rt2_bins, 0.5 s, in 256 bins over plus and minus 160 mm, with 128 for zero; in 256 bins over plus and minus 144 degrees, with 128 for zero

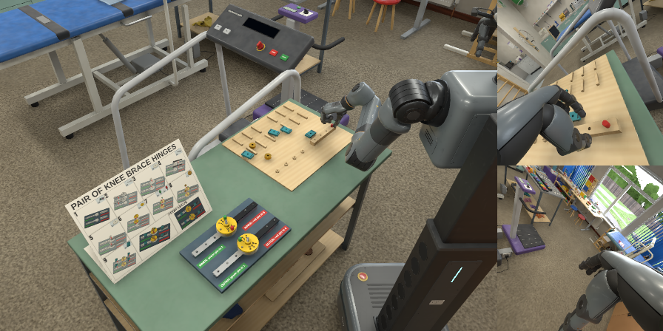R 472 -154 475, 0 -1 -100, 94 -34 0, 96, tips 17 -13 122, 29 106 123, 6 107 125, -18 107 121. L 543 306 71, -1 1 -100, -38 -93 -1, 17, tips 17 -23 124, 26 -70 125, 6 -44 75, -13 -41 66. Base. Camera -823 680 1142, 72 -1 -70, -1 -100 0

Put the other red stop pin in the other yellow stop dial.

0 128 128 128 128 128 128 0 128 128 128 128 128 128 128 128 128 128 128 128 148 115 125 128 128 126 210 128 128 128 128 128 128 128 128 128 128 128 128 128 128 128
